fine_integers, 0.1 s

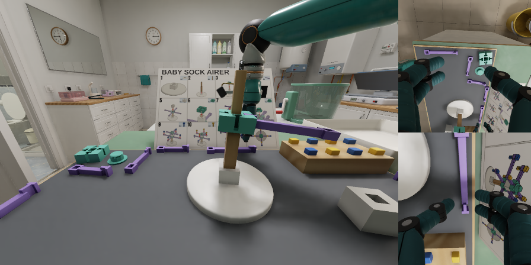R 565 -130 74, 0 0 -100, 100 1 0, 28, tips 0 -23 145, 12 22 146, -12 22 147. L 434 381 309, 0 0 -100, 100 0 0, 55, tips 0 37 145, 12 -36 147, -12 -36 147. Base. Head 0 20. Camera 201 0 211, 94 0 -34, 0 -100 0
56498,-12965,7435,-22107,-22317,-2,2774,0,-2296,14533,1152,2191,14642,-1152,2184,14664,43381,38072,30937,-22262,-22163,-54,5512,0,3652,14538,1152,-3572,14666,-1151,-3568,14692,0,0,0,-1,3515

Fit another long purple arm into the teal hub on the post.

56498,-12966,5533,-22203,-22219,2,2792,0,-2222,14544,1151,2234,14685,-1152,2204,14666,43391,38073,30918,-22260,-22161,-50,5589,0,3756,14537,1151,-3606,14670,-1151,-3601,14696,-2,10,0,2,3515
